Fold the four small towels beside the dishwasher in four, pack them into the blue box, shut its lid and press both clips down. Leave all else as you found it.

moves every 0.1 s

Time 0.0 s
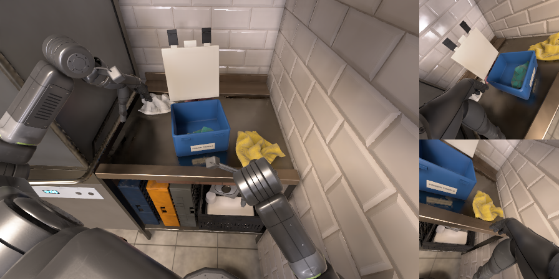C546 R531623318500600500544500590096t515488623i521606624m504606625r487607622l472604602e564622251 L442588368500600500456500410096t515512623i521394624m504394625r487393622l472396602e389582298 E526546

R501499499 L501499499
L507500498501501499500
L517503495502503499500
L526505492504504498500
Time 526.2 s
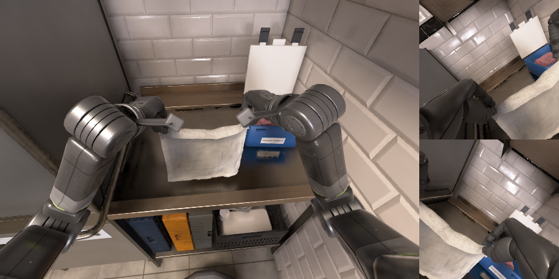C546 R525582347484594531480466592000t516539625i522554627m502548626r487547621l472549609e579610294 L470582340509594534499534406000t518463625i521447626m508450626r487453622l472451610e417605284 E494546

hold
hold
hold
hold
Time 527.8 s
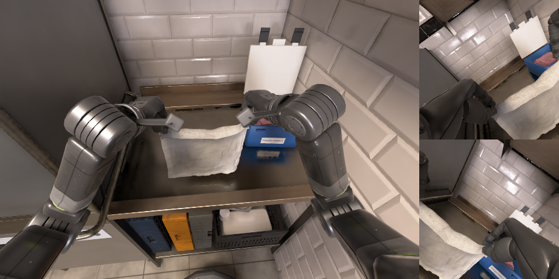C546 R525582347484594531480466592000t516539625i522554627m502548626r487547621l472549609e579610294 L470582340509594534499534406000t518463625i521447626m508450626r487453622l472451610e417605284 E494546

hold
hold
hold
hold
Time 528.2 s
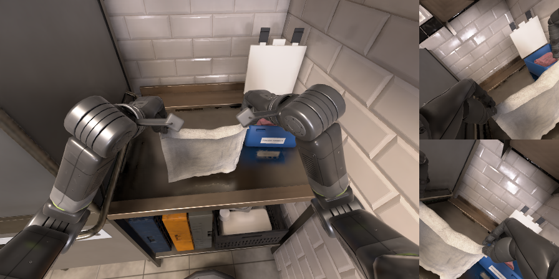C546 R525582347484594531480466592000t516539625i522554627m502548626r487547621l472549609e579610294 L470582340509594534499534406000t518463625i521447626m508450626r487453622l472451610e417605284 E494546

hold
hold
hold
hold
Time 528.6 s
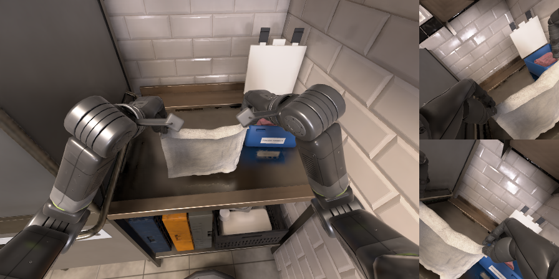C546 R525582347484594531480466592000t516539625i522554627m502548626r487547621l472549609e579610294 L470582340509594534499534406000t518463625i521447626m508450626r487453622l472451610e417605284 E494546

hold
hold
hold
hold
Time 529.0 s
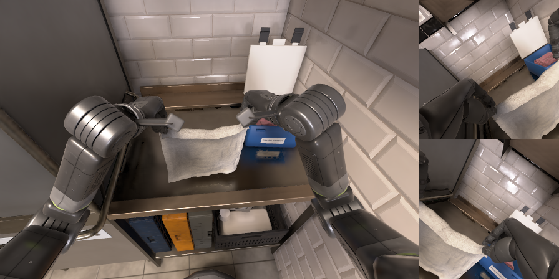C546 R525582347484594531480466592000t516539625i522554627m502548626r487547621l472549609e579610294 L470582340509594534499534406000t518463625i521447626m508450626r487453622l472451610e417605284 E494546

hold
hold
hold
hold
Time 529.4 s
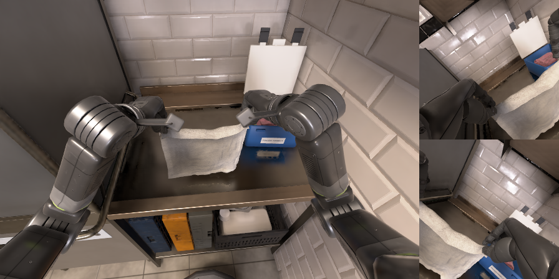C546 R525582347484594531480466592000t516539625i522554627m502548626r487547621l472549609e579610294 L470582340509594534499534406000t518463625i521447626m508450626r487453622l472451610e417605284 E494546

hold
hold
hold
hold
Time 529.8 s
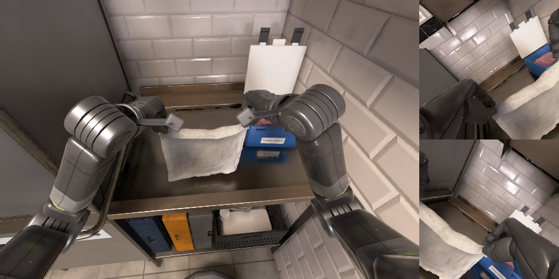C546 R525582347484594531480466592000t516539625i522554627m502548626r487547621l472549609e579610294 L470582340509594534499534406000t518463625i521447626m508450626r487453622l472451610e417605284 E494546

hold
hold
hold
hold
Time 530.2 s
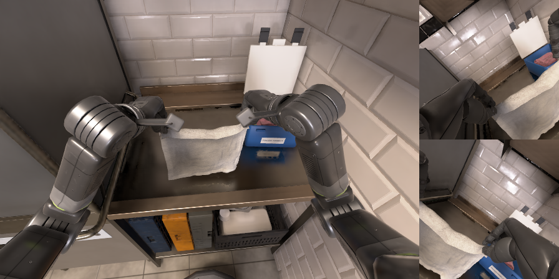C546 R525582347484594531480466592000t516539625i522554627m502548626r487547621l472549609e579610294 L470582340509594534499534406000t518463625i521447626m508450626r487453622l472451610e417605284 E494546

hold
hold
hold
Le510506498
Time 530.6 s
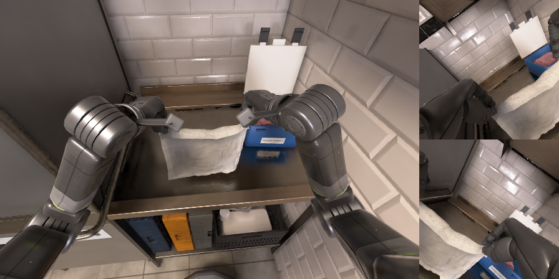C546 R525582347484594531480466592000t516539625i522554627m502548626r487547621l472549609e579610294 L470582341509594534499534406000t518463625i521447626m508450626r487453622l472451610e417605284 E494546

Le522514496
Le528517495
Le530516495
Le522510496
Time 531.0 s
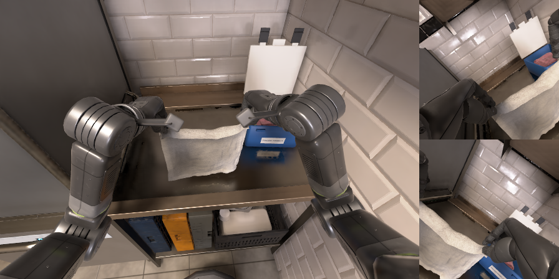C546 R525582347484594531480466592000t516539625i522554627m502548626r487547621l472549609e579610294 L470582340510594533499534406000t518463625i521447626m508450626r487453622l472451610e428612282 E494546

hold
hold
hold
hold
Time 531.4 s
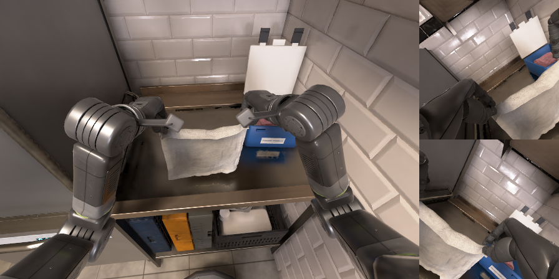C546 R525582347484594531480466592000t516539625i522554627m502548626r487547621l472549609e579610294 L470582340509594533499534406000t518463625i521447626m508450626r487453622l472451610e430613282 E494546

hold
hold
hold
hold
R500500498 L499500499
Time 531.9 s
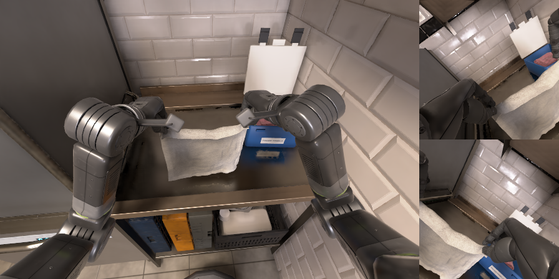C546 R525582347484594531480466592000t516539625i522554627m502548626r487547621l472549609e579610294 L470582340509594534499534406000t518463625i521447626m508450626r487453622l472451610e430613282 E494546

R499504498 L499505498500500501500e491501497
R499508499499500499500 L498511498e483501494
R498512503499500498500 L498515502499500501500e485503493
R497513509499500498500 L497515507498500501500
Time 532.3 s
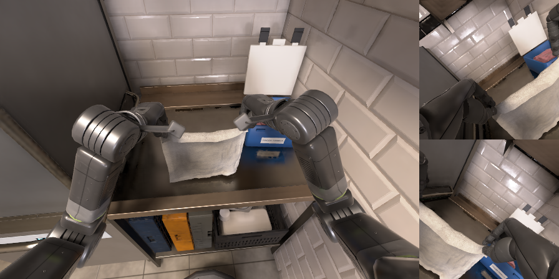C546 R525586348485594530479467592000t516539625i522554627m502548626r487547621l472549609e580611292 L469587341508594532499533405000t518463625i521447626m508450626r487453622l472451610e425613280 E494546

R497511517499500499500 L498513512
R498509522499500500500 L498510517499500500500
R498509524499500500500 L498508520
R497509524499500500500 L497508522499500500500
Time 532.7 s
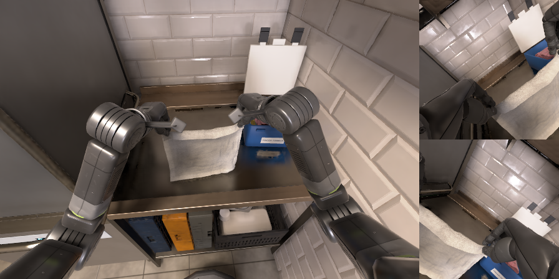C546 R524591358486595528479470593000t516539625i522554627m502548626r487547621l472549609e579611292 L468592349507595530499531405000t518463625i521447626m508450626r487453622l472451610e424614279 E494546

R497510524 L497508522499500500500
R498510522500500500500 L497508521
R498507516 L498506517500500500500
R499504510500500500500 L499503511
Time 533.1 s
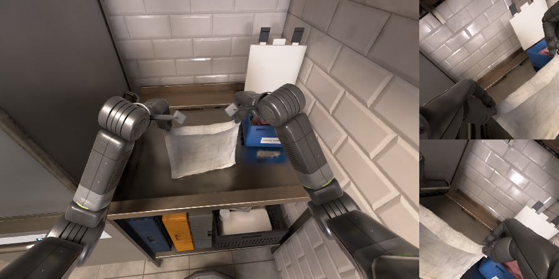C546 R523595367486595527479470593000t516539625i522554627m502548626r487547621l472549609e577611293 L467596358507595529498529404000t518463625i521447626m508450626r487453622l472451610e425613280 E494546

R499501504 L499500504
R499499500500500500500 L499499500500500500500
R500499499
R500499499
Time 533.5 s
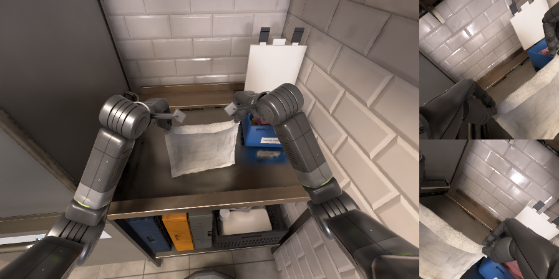C546 R523596367486595527479471593000t516539625i522554627m502548626r487547621l472549609e577611293 L467596359507595529498529404000t518463625i521447626m508450626r487453622l472451610e425612280 E494546

hold
hold
hold
hold
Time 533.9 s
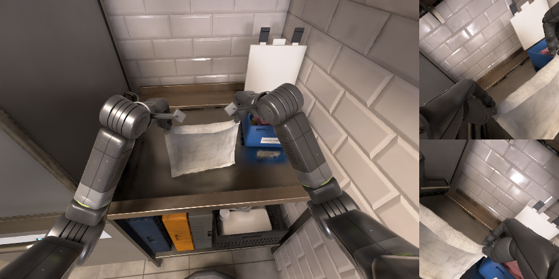C546 R523596367486595527479471593000t516539625i522554627m502548626r487547621l472549609e577611293 L467596359507595529498529404000t518463625i521447626m508450626r487453622l472451610e425612280 E494546

hold
hold
hold
hold
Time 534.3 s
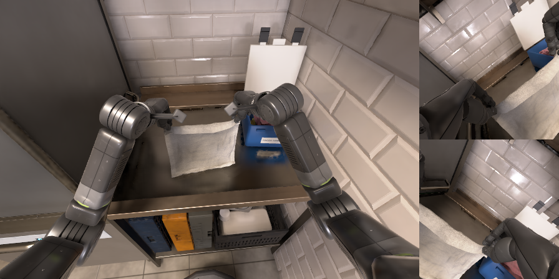C546 R523596367486595527479471593000t516539625i522554627m502548626r487547621l472549609e577611293 L467596359507595529498529404000t518463625i521447626m508450626r487453622l472451610e425612280 E494546

hold
hold
hold
hold
R499501502 L499499506
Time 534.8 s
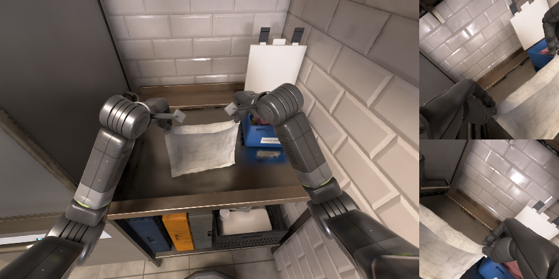C546 R523596368486595527479471593000t516539625i522554627m502548626r487547621l472549609e577611293 L467596359507595529498529404000t518463625i521447626m508450626r487453622l472451610e425612280 E494546

R499503506 L499500513
R499506511 L498503519e495491507
R498509514 L497506522e493490507
R498511515499500499500 L497509523500500500500e494491507
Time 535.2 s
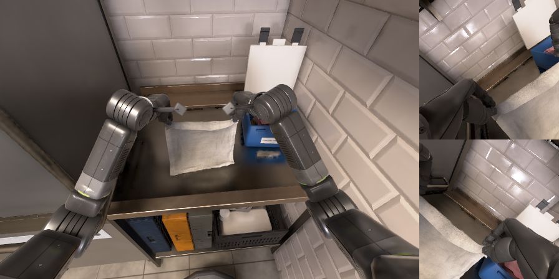C546 R522600373486596526479471593000t516539625i522554627m502548626r487547621l472549609e576611294 L466599368507596528498529404000t518463625i521447626m508450626r487453622l472451610e423609283 E494546

R498512515 L498512521499500500500e497493506
R498514516 L497514520
R498516517500500500500 L498516519
R499517517 L498518518500500499500
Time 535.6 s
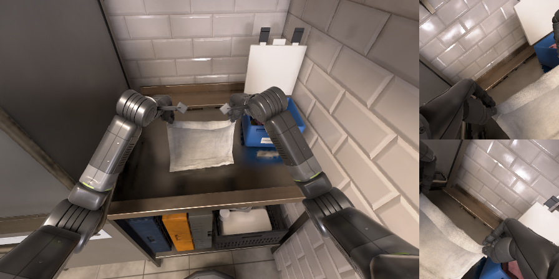C546 R521607381487596525478473594000t516539625i522554627m502548626r487547621l472549609e574610295 L465606378507596527498528404000t518463625i521447626m508450626r487453622l472451610e423607285 E494546

R498518517 L498519518
R498519516 L498519517500500500500
R498519516500500500500 L498519515e499496503
R499519516499500500500 L498519514500500500500e494493504
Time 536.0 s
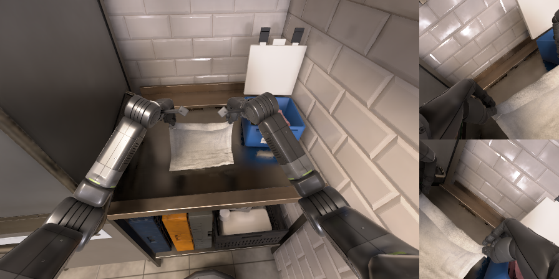C546 R521616388487596524478473594000t516539625i522554627m502548626r487547621l472549609e572611295 L464615385507596527498527404000t518463625i521447626m508450626r487453622l472451610e424607286 E494546

R498519516 L498521514e497495504
R498520515 L498522513499500500500
R498520514500500500500 L499522512
R499521514 L499522511
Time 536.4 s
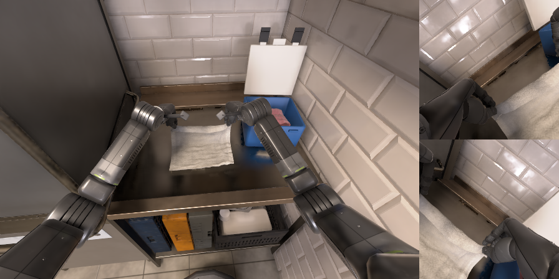C546 R520625396487596523478474594000t516539625i522554627m502548626r487547621l472549609e569610296 L464625391508596525498525403000t518463625i521447626m508450626r487453622l472451610e425605287 E494546

R499520513 L499522510
R499516509 L499517507
R499510506 L500510504
L500504501
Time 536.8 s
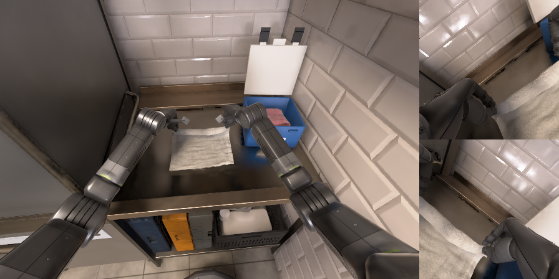C546 R519632400487596523478474594000t516539625i522554627m502548626r487547621l472549609e567609297 L463632395508596525498526403000t518463625i521447626m508450626r487453622l472451610e427606287 E494546

R500499500
hold
R500499499
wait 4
Le508503499
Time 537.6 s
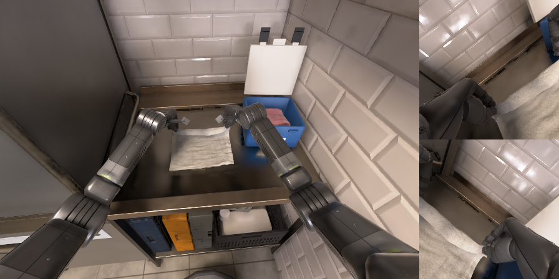C546 R519632400487596524478474594000t516539625i522554627m502548626r487547621l472549609e566609297 L463632395507596526498526403000t518463625i521447626m508450626r487453622l472451610e428606287 E494546

L499498499e516507497
Le520509496
Le521509496
Le516506498
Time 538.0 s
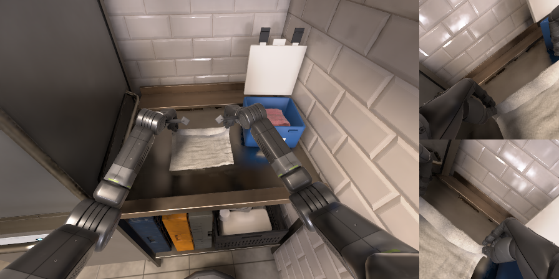C546 R519632400487596523478474594000t516539625i522554627m502548626r487547621l472549609e566609297 L463632395508596525498526403000t518463625i521447626m508450626r487453622l472451610e435610286 E494546

hold
hold
hold
R499495494497500499500 L499495494498500500500e494497501
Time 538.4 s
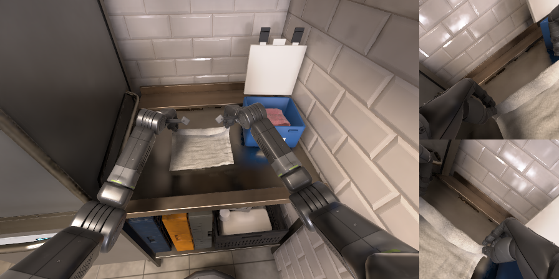C546 R519632400487596524478474594000t516539625i522554627m502548626r487547621l472549609e566609297 L463632395508596525498526403000t518463625i521447626m508450626r487453622l472451610e437610285 E494546

R499492489495500498500 L498492488495500500500e486495502
R499492484493500498500 L498492482493501500500e482495502
R499494480491499498500 L499494477491501500500e482495501
R501497478491499498500 L501498475491501500500e483495500
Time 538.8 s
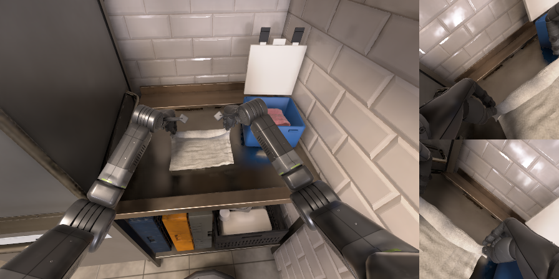C546 R519629393490599513477485596000t516539625i522553627m502548626r487547621l472549609e567609298 L463629387507598516498516401000t518463625i521448626m508451626r487453622l472451610e430609285 E494546

R502501477492500498500 L502502476491501501500e484496499
R502506477492500498500 L502506476491501501500e490499498
R502508477492499498500 L502508477492500500500
R502511478492499498500 L502511478492500500500i497524488
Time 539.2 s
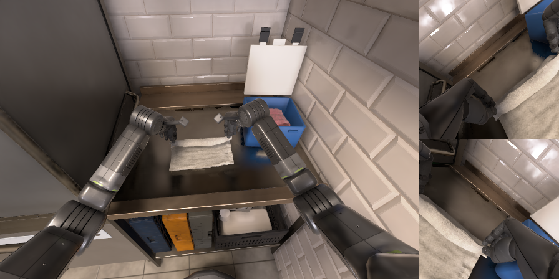C546 R520632383492600501476497597000t516539625i522553627m502547625r487547621l472549609e569611296 L464632377507600503497503400000t518463625i521448626m508451626r487453622l472451610e425609284 E494546

R502513480493499498500 L502513480493501500500
R501511484495500499500 L502510484495501500500
R501507489497500499500 L501506489497500500500
R500502495 L500502495498500500500
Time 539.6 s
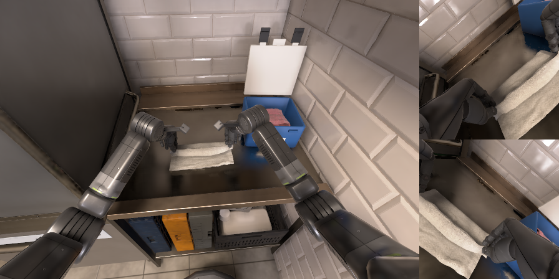C546 R521637376494600494476505597000t516539625i522553627m502547625r487547621l472549609e570613293 L464637370507600495496496400000t518463625i522448626m508451626r487453622l472451610e424611281 E494546

R500500498499500500500 L500500498
hold
hold
hold
hold
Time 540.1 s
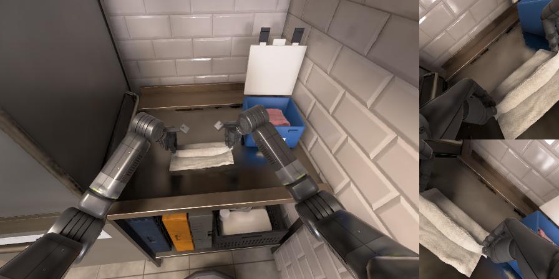C546 R521637376494600493476506597000t516539625i522553627m502547625r487547621l472549609e570613293 L464637369507600494496495400000t518463625i522448626m508451626r487453622l472451610e425611281 E494546

R500501496 L500501496499500500500
R500503492499500500500 L500503493
R500505488498500499500 L500505490498500500500
R500506487498499499500 L500507488498500500500
